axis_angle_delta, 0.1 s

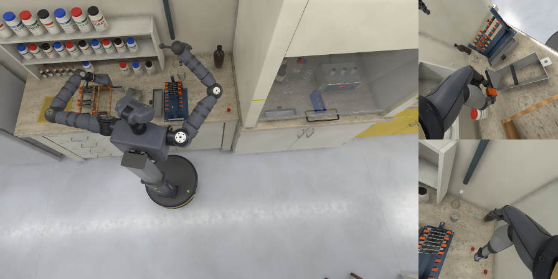R 599 -118 478, 0 0 -100, 100 0 0, 96, tips 15 -12 123, 21 106 124, 4 106 125, -13 107 122, -28 104 102. L 438 422 244, 23 6 -97, -25 97 0, 8, tips 16 -30 125, 16 -61 126, 7 -44 65, -10 -42 57, -21 -41 52. Base. Camera -382 -475 1690, 35 7 -93, 18 -98 -1

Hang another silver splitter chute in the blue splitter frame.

right position: 0.0 0.0 0.0
left position: 1.9 -6.0 0.6; rotation: -0.76 -0.57 0.30 0.4; gripper: 0.0; thumb: 0.1 -0.9 -0.2; index: 0.2 1.0 -0.3; middle: 0.0 0.0 0.0; ring: 0.0 0.1 0.0; little: 0.0 0.0 0.1
